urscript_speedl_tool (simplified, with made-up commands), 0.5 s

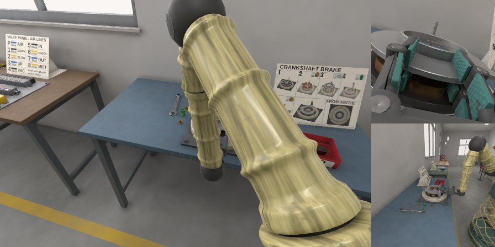R 157 522 634, 27 -8 96, 96 0 -27, 50. Base. Camera 608, 0 62 78, 100 0 0

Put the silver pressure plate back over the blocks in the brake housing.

speedl(in_tool([-0.010, 0.000, -0.005, 0.00, -0.27, 0.00]), a=5)
rq_move(140)
set_base([0.000, 0.000, 0.000])
